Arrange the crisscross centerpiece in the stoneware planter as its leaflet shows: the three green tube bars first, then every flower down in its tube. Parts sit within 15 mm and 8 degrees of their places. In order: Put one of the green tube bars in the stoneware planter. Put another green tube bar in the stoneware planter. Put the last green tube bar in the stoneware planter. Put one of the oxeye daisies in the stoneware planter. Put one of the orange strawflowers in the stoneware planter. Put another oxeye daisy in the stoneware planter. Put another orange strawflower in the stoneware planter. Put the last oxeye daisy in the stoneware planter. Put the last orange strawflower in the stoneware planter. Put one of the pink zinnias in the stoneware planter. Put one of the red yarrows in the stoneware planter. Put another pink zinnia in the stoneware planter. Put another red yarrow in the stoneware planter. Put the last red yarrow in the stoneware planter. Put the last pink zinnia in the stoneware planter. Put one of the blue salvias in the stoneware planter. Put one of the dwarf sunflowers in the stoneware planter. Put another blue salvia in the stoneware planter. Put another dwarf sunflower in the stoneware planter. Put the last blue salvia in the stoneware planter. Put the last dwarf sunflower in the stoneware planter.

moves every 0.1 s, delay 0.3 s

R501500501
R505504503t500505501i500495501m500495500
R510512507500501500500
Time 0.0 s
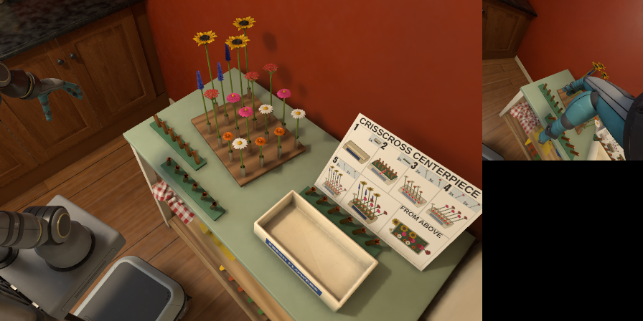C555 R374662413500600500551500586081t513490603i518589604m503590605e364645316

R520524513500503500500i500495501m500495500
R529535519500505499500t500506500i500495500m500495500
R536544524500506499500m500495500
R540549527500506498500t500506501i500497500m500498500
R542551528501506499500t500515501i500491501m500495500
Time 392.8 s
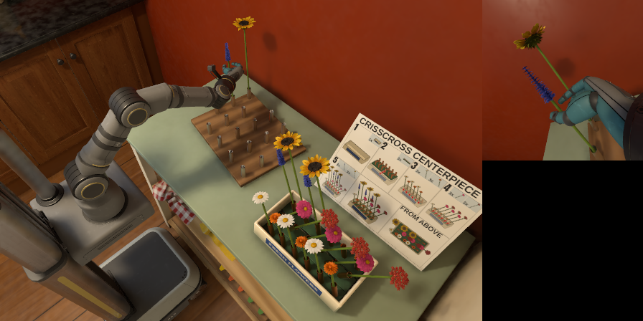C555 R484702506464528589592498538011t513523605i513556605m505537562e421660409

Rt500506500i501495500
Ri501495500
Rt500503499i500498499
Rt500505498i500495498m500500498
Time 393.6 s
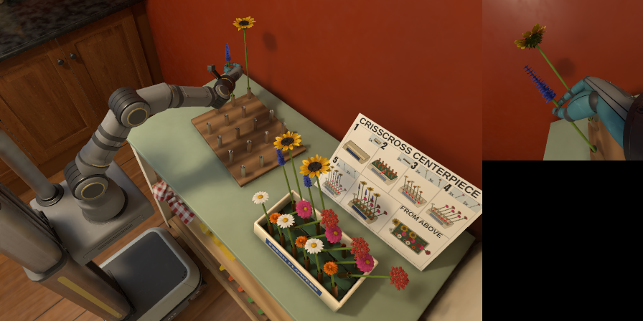C555 R483702506464528589593498538000t513533604i513548605m505537561e421660409

R500487501m500500497
R500487501
R500490500
R500494500
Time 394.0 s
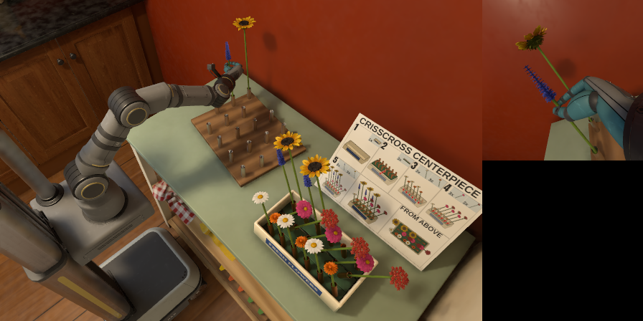C555 R483701506464528589593498538000t513533604i514547606m505537560e421659409

hold
hold
R500499500
hold
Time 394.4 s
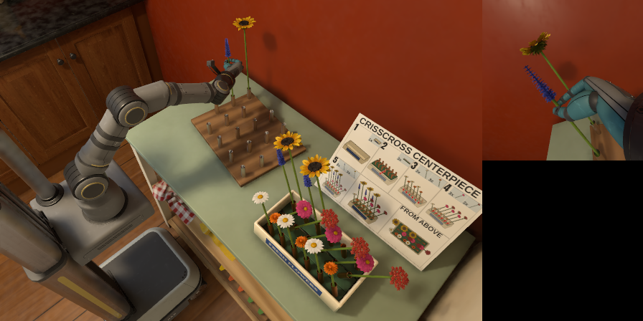C555 R483698506464528589593498538000t513533604i514547606m505537558e420659408

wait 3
R499499500
hold
hold
R500500499
hold
hold
R500489501
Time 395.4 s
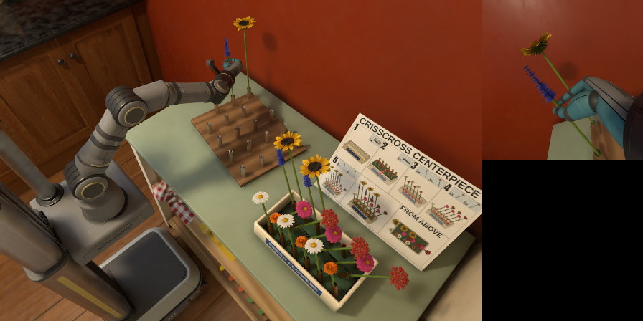C555 R483698506464528589593498538000t513533604i514547606m505537558e419658408

R499478502
R498464504
R497458504
R497461503499498500500
R497466500499495500500
R493468495497488500500
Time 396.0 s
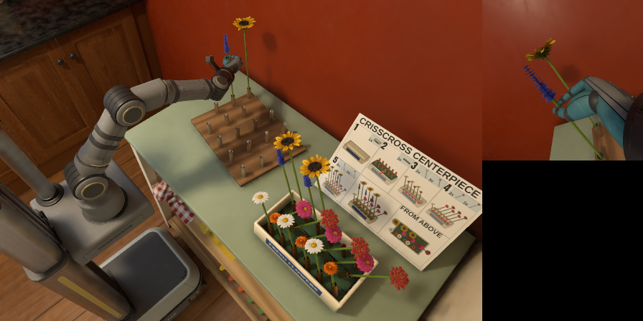C555 R483693507464528589592498538000t513533604i514547606m505537558e418657408

R490465489495483500500
R485462482493479500500
R481462477492477501500
R478469472492476501500
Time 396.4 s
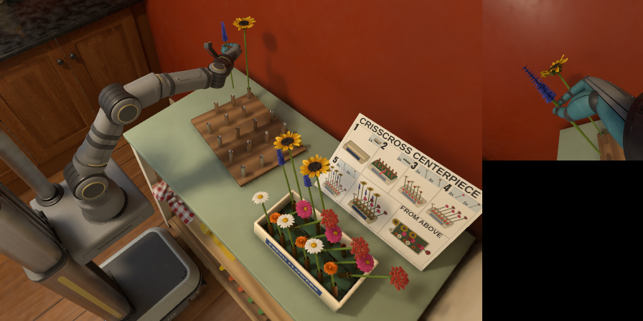C555 R481681508460529587591498542000t513533604i514547606m505537558e416655407

R476477471492476501500
R478488473493479501500
R482495478495484500500
R489500486497490500500
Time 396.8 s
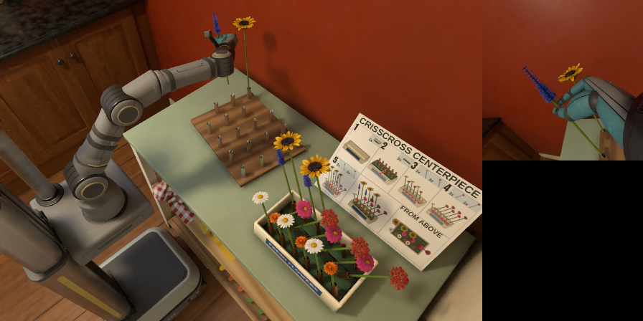C555 R475670501441535573578503562000t513533604i514547606m505537558e418656406

hold
hold
hold
R500500499500499500500
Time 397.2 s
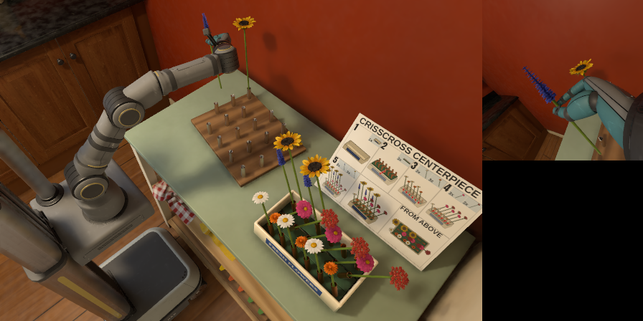C555 R469667493429539558565507575000t513533604i514547606m505537558e419656405

hold
hold
hold
B500498500
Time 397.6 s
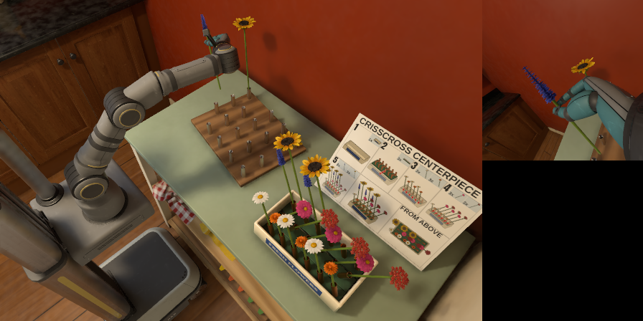C555 R468667493427540556564508577000t513533604i514547606m505537558e419656405

B500494500
B500486500
B500478500
B500470500
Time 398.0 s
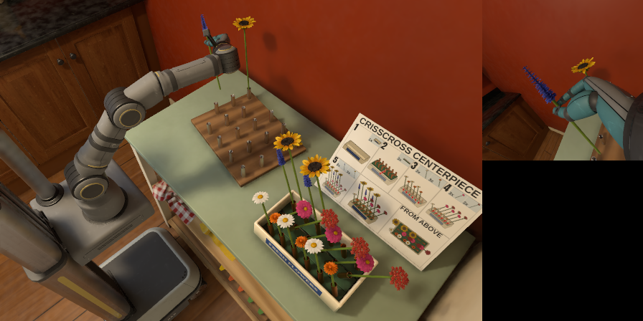C555 R468667492427540556563508577000t513533604i514547606m505537558e420656405

B500463500
B500456501
B500450501
B500444501
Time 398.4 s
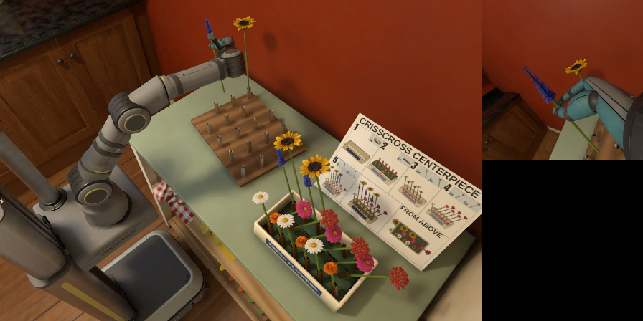C555 R473667487427540556563508577000t513533604i514547606m505537558e425656399

B500439500
B500434500
B500430500
B500426501
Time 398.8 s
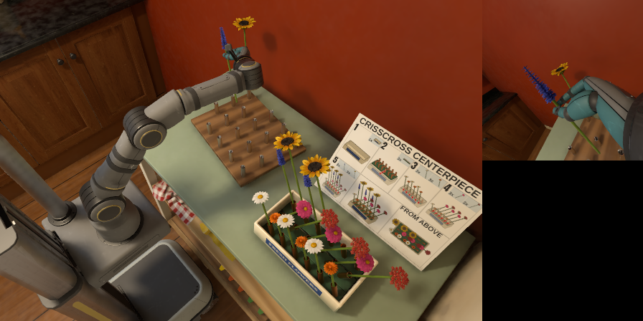C555 R486667473427540556563508577000t513533604i514547606m505537558e438656385

Rt502503499i500496498 B500423501
B500421501
B500421501
B500421501
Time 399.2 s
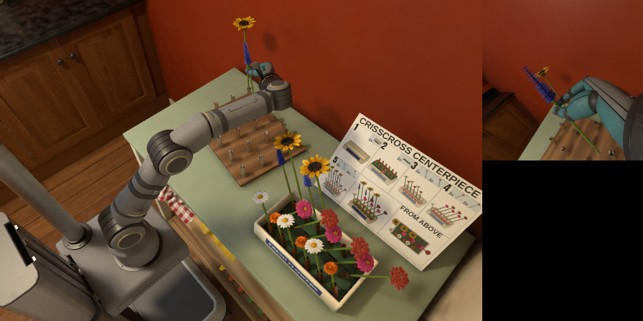C555 R504667453427540556563508577000t513533604i514547606m505537558e456656365

B500421500
B500422500
B500424501
B500427501
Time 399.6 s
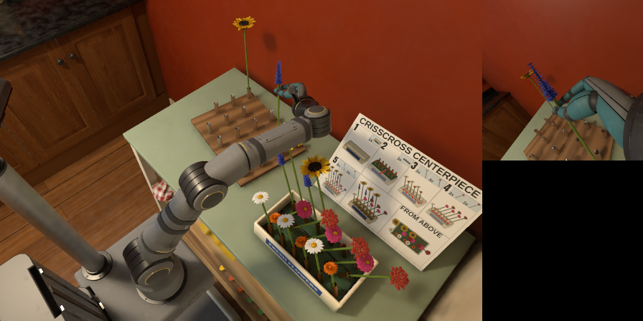C555 R525667430427540555563508577000t514533604i514546605m505537558e477656342

B500431501
Rt499504499 B500436500
B500440500
B499446500
